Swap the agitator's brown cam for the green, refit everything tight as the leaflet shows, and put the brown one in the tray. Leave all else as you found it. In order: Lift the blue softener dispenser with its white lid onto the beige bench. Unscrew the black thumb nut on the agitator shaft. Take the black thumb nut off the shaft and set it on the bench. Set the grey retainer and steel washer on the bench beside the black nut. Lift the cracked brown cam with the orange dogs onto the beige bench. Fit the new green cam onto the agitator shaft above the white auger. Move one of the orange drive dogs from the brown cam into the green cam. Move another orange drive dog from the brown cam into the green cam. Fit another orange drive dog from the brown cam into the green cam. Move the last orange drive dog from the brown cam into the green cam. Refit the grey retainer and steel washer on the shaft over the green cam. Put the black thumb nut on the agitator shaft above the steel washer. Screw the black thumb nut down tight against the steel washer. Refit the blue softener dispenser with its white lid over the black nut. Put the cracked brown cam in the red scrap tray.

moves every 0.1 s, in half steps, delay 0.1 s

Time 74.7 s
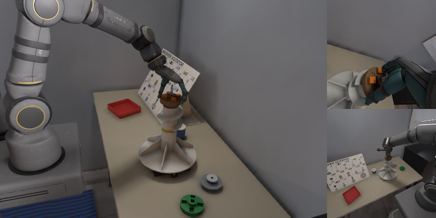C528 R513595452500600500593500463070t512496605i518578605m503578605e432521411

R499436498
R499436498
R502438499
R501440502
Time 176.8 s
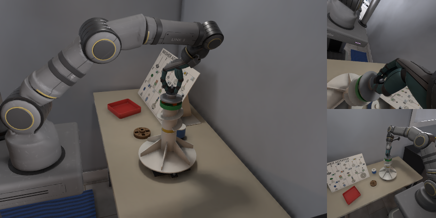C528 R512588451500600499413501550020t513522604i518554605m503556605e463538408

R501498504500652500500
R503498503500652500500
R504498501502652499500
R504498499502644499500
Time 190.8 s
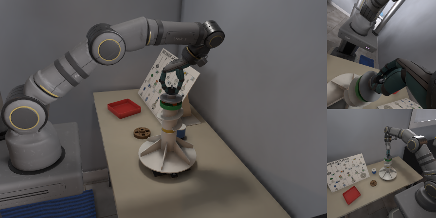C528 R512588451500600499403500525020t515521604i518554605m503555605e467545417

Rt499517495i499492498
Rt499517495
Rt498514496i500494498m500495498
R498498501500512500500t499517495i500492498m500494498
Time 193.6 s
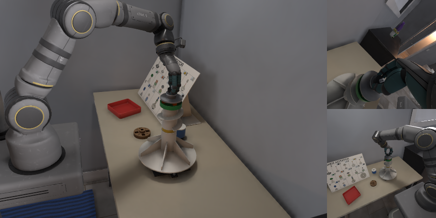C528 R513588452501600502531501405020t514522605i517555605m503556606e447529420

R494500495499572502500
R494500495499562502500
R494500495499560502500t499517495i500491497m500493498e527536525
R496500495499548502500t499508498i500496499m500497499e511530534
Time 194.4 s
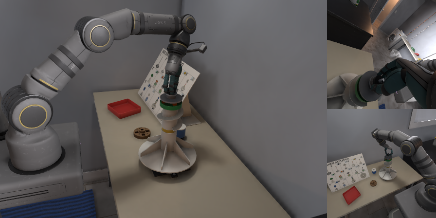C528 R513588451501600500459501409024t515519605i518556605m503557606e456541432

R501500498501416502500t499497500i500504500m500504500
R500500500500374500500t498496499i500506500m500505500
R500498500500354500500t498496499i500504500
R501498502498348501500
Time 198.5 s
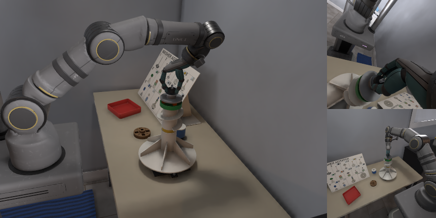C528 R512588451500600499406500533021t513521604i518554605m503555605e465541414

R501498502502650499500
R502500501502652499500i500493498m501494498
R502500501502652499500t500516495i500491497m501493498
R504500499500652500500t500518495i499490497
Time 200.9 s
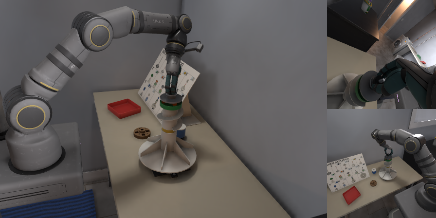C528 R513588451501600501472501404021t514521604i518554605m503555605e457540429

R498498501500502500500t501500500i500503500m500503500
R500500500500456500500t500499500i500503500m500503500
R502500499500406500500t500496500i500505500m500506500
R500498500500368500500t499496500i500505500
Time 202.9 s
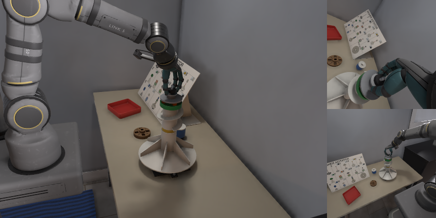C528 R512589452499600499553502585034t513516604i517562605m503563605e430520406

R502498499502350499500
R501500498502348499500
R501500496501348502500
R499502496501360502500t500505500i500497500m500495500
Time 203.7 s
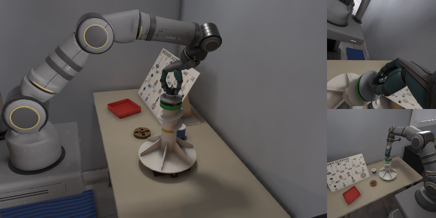C528 R512588451500600500417500555027t513519605i517559605m503559606e461538416

R502500499500458500500i500496500
R500502500498458501500i500493500
R500500500500464500500e522526495
Rt500507499i500496499m500497499
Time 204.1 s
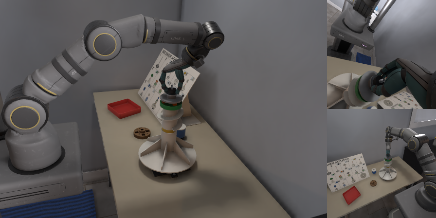C528 R512588451500600500405500532026t513518605i517555606m503558606e465543419

R503498497500490500500t500511498i500496498m500496499
Rt500512498i500494498m500495499
Rt500511498i500492497m500496499
Rt500512498i500490497m500496499
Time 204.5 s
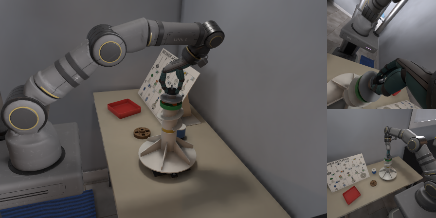C528 R512588451500600499402500522022t513520604i518555606m503556605e467545417

R500500500502504499500t500513497m500495499
R500500500502528499500t500514496i499490497m501495498
R500500500500560500500t500515496i499489497m501495498
R500500500500598500500t500516496m500494498
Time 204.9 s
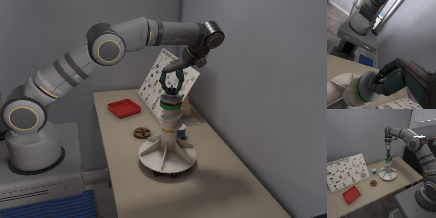C528 R512588451500600500405500530021t513521605i518553605m504555605e467544417

R501500502500626500500t501517495i499489496
R501500502500644500500t502518495i499488496m500493498
R502500501500652500500t503519494
R502500501500654500500
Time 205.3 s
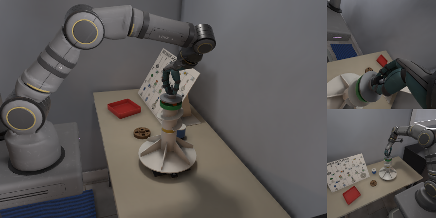C528 R512588452500600499448501586020t512521604i519552605m503555605e457532409

R504500499500650500500
R504500499502630499500
R505500496502604499500
R505500496499586498500t504519495m500492497
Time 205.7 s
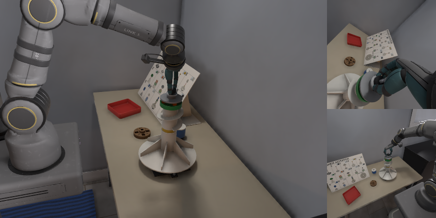C528 R512588452499600500521501598020t511521604i519553605m504556605e437522406

R505500496500578500500
R505500494499574498500
R505500494500574500500t506518494i498487495m500491496
R505500494498574501500
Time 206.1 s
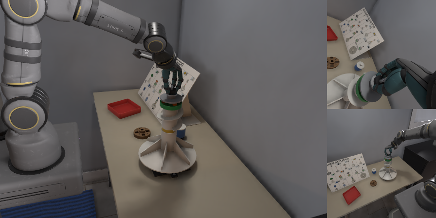C528 R512588453499600501569500573020t511522604i519553606m504557606e427519404

R505500494498572501500
R505498494498560499500
R503498495499544498500
R502498493498532501500
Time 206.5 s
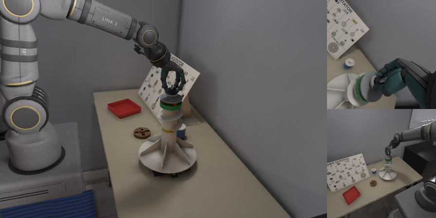C528 R512589453500600501591500541020t511522604i519553605m504557605e423519404

R501498496500494500500
Rt508518495m500489496
hold
hold
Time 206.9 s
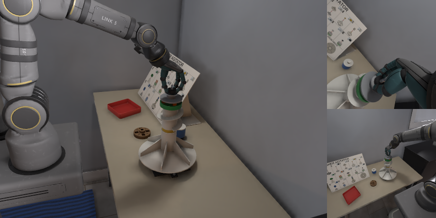C528 R512589453500600502592499540020t511522604i519553605m503557605e423519404

hold
hold
hold
hold
hold
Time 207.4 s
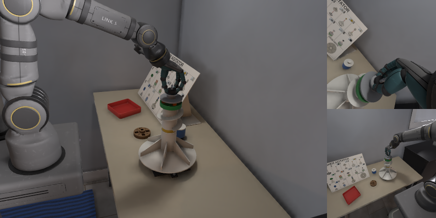C528 R512589453500600502591499541020t512522604i518553605m503556605e423519404

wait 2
Re499500509
Rt507518495
R501500496
Re497502511
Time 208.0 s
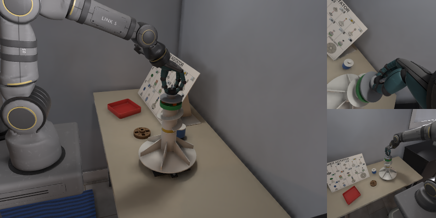C528 R512588453500600502591499541020t513522604i518553605m503556605e423519404

hold
Re496502514
hold
R501498496498506501500e492500521
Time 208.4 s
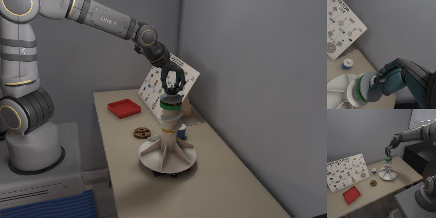C528 R512589453500600501591499541020t514522604i518553605m503556605e422519406

R503498495496526501500e488502529
R505496494496548501500
R505496494496562501500t503518494
R504496493498568501500
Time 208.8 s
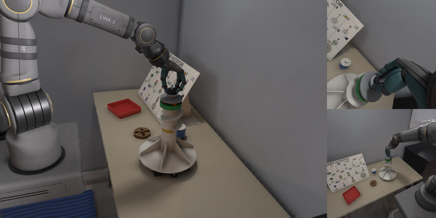C528 R513588453500600500596500529020t515522604i518553605m503556605e420519410

R504498493498570501500
R504498493498572501500
R502498493498572501500
R502498493500566500500
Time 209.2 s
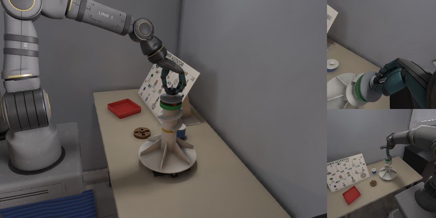C528 R513588453500600500599500490020t513521604i519553605m503555605e415523425

R500498492501552502500
R500498492501540502500
R500498492499530502500t508520494i498489496
R498498492498526501500
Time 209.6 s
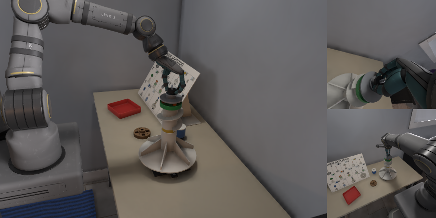C528 R514589453500600501591501459020t510521604i519551605m504556605e414530437

R498498492498526501500
R498498492498526501500
R497498490499526502500t510521494
R499498496500498500500
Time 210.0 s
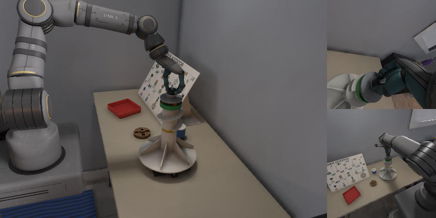C528 R514589453500600500584500446020t509520604i518551605m504556605e415533442

Rt512521494i498491497
R499498496
hold
hold
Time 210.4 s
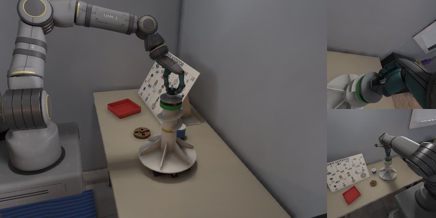C528 R514589453501600501585500447020t510520604i518551605m504556605e415533442

R501500498500500500500
Rt512521494
hold
hold
Rt511521494i499492497m500491497
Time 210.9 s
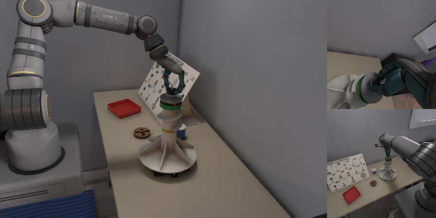C528 R514589453501600501585499448020t511520604i518551605m503556605e415533442

R497498497t497505498i500498499m500497499
R494496495499502502500t489492502i501502501m500502501
Rt489491502i501503501m500503501
R494496495t491492501i500504501m500503501
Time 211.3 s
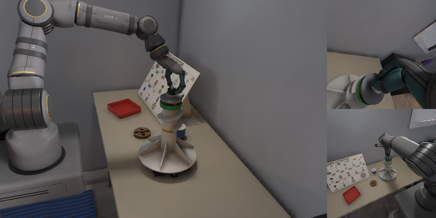C528 R515589453502600501585499447012t523527603i517549604m503554604e415533442

R496496495t494495500i500504500m500503500
Rt496495499i499504500m500504500
Rt498491499i499514500m500510500
Rt500488499i499521499m500514500
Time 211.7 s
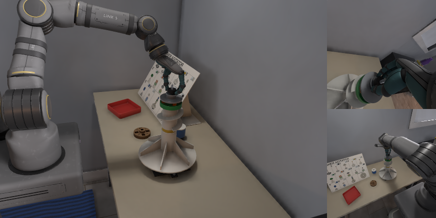C528 R514589453501600500584499446027t512517605i518554605m503559605e415533442

Rt501486500i500522499m500517500
Rt501488500i500516500m500514500
Ri501508500
Ri500502500
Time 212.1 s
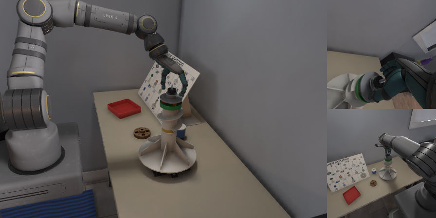C528 R514588452501600500585500447063t512502604i517578605m503577605e415533442

hold
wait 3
R499498498
R498496494501500502500
R498494492499500502500
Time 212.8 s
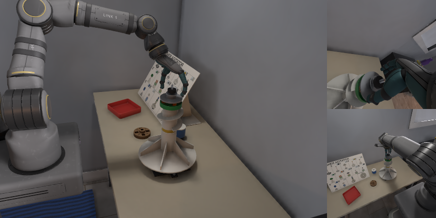C528 R513588453500600500585500447069t512498604i517580605m503580605e415533442

R498492492
R499490496
R499484498
R502476499
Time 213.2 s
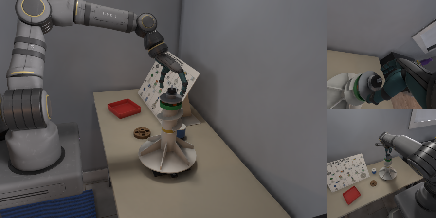C528 R513587452499600499585500447069t512498604i517580605m503580605e415532441

R502468499
R502456499
R502442499
R504446505500498500500
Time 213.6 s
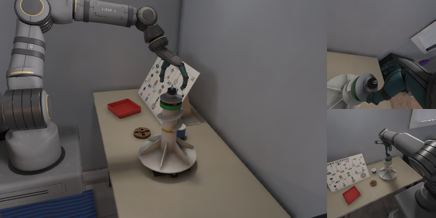C528 R513581452500600499585500447069t512498604i517580605m503580605e415532440

R507466515500496500500
R511504528500492500500
R514542540500484500500
R518574553500478500500
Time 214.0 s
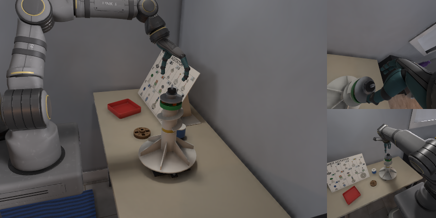C528 R514577455500600499586500449069t512498604i517580605m503580605e416531439

R523596562500472500500
R525608568502470499500
R526612570502468501500
R524612570502466501500
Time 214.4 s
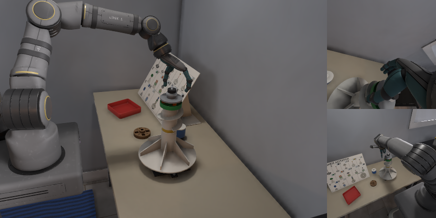C528 R517593466500600499593500464069t512498604i517580605m503580605e419535444

R524612572502466499500
R524612572502466499500
R524612572502468499500
R524612572500468500500
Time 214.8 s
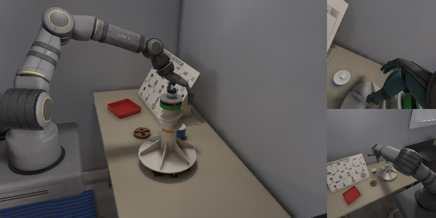C528 R521609477499600499598500480069t512498604i517580605m503580605e425542450

R524610570502468499500
R521602562502470499500
R518586551502478499500e544546514
R513572536502486499500e533542513
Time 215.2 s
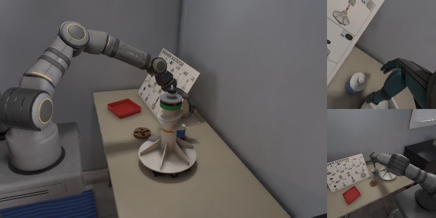C528 R525630490499600499600501500069t512498604i517580605m503580605e433552456

R509562522502492499500e524538511
R505546511
R503526503
hold
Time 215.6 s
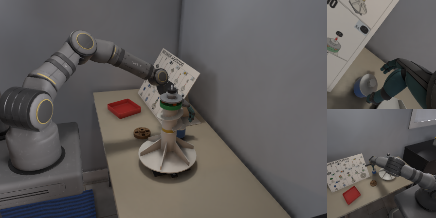C528 R526640494499600499600501505069t512498604i517580605m503580605e438558458

hold
R499500498
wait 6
R501498498
R503498497
hold
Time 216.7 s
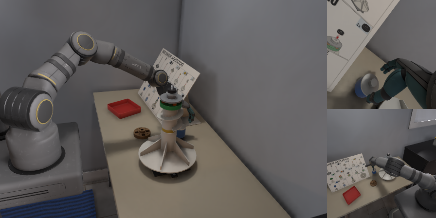C528 R526641494500600500600500505069t512498604i517580605m503580605e438559458

hold
hold
R499512498t500501500i500499500m500499500
R499524498
R500536500
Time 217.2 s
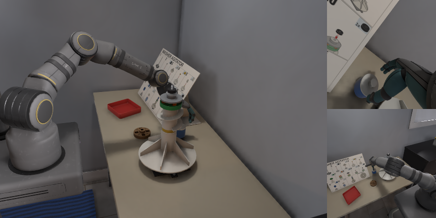C528 R527641494500600500600500505069t512499604i517580605m503580605e438559458

R502540499
R502542499
R499544498
R500540500
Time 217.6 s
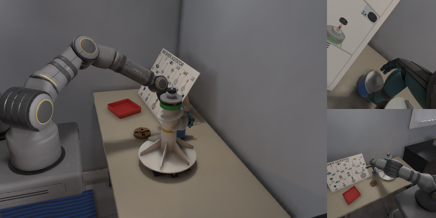C528 R527648494500600499600500505067t512499604i517579605m503580605e439563459

R499536498t500505500i500495500m500497500
R501524498t500507500i500493500m500495500
R501514498t500507500i500493500m500495500
Rt500506500i500494500m500495500
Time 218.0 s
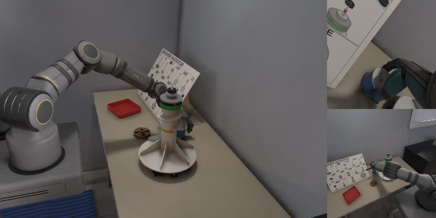C528 R526654494500600499600501505060t512503604i517575605m503577605e440568460

Rt500506500i500494500m500495500
Rt500501500i500499500m500495500
Rm500495500
Rt501502500m501500500
